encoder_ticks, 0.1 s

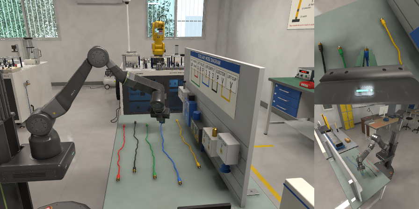R joints -9 51 64 43 55 -86, 692 180 54, 18 59 -78, 96 -30 0, 12. Torso joints 394. Base. Camera 546 -1083 570, 9 95 -31, 100 -9 0
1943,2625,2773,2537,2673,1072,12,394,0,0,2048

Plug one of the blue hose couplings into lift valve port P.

1916,2577,2842,2473,2538,1277,0,394,0,0,2048
